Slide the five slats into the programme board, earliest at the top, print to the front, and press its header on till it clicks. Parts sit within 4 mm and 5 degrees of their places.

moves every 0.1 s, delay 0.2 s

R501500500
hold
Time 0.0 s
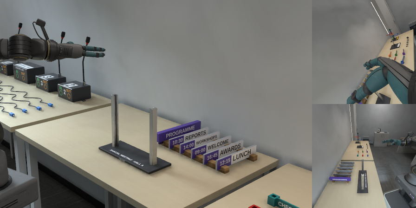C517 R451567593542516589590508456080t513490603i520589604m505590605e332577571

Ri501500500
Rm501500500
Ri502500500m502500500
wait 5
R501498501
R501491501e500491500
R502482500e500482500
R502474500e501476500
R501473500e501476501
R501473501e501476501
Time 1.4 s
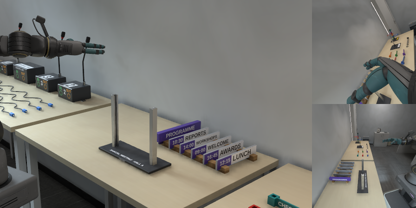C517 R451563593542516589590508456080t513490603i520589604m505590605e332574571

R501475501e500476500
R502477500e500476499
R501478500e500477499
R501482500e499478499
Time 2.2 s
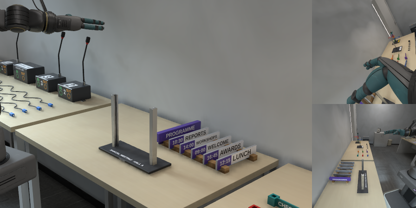C517 R451546593542516589590508456080t513490603i520589604m505590605e332557571

hold
hold
B501498499
B504492496
B508483491
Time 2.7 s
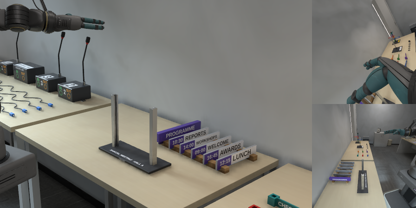C517 R451546593542516589590508456080t513490603i520589604m505590605e332557571

B513472486
B517462481
B521453477
B524447474
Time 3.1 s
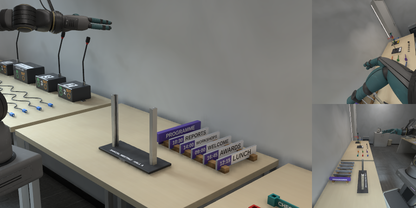C517 R459546590544516588588508454080t513490603i520589604m505590605e340557571

B526443472
B526440470
B527439470
B526441471
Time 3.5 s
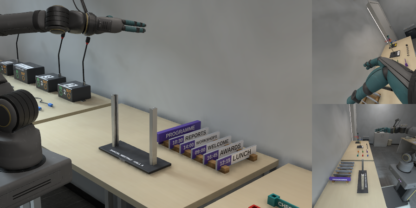C517 R487546579551516585585508447080t513490603i520589604m505590605e367557569

R501500500 B525444472
B523449474
B520456478
B516465483
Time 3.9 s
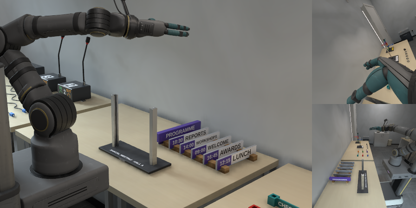C517 R515546565557516580580508441080t513490603i520589604m505590605e396557564

B512475487
B507485492
hold
hold
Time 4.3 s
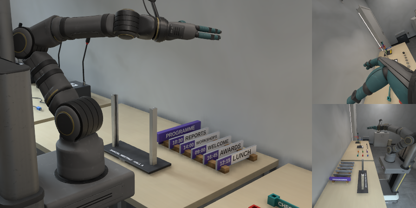C517 R537546552562516576576508436080t513490603i520589604m505590605e415557560

hold
hold
hold
hold
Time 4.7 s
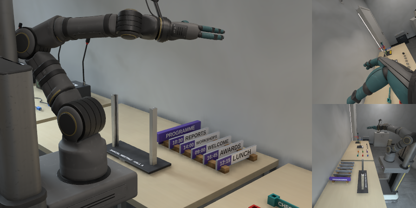C517 R537546551563516576576508436080t513490603i520589604m505590605e417557560

R504499501502500500500
R510497504506500500500
R518494507512501500500
R525492510518502501500
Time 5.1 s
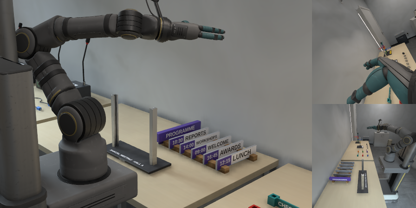C517 R538546551563516576576509436080t513490603i520589604m505590605e417557560

R533492513524502502500
R539495516531503503500
R544500519538504506500
R547507522544506510500
